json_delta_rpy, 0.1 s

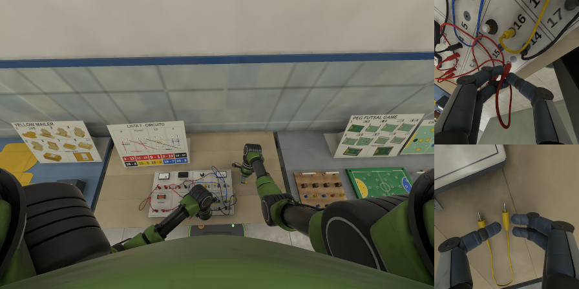R 420 -163 22, 9 1 -100, 97 -21 8, 15, tips 0 -17 129, 12 15 130, -12 15 131. L 203 103 98, 14 34 -93, -79 -54 -31, 0, tips 0 7 144, 12 -13 146, -12 -2 143. Base. Head 0 62. Camera 95 0 1024, 47 0 -88, 0 -100 0

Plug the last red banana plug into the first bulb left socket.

{"right": {"position": {"x": 0.2, "y": 0.4, "z": -5.8}}, "left": {"position": {"x": 0.0, "y": 0.3, "z": -3.9}, "rotation": {"roll": -0.1, "pitch": 0.4, "yaw": 0.0}}}
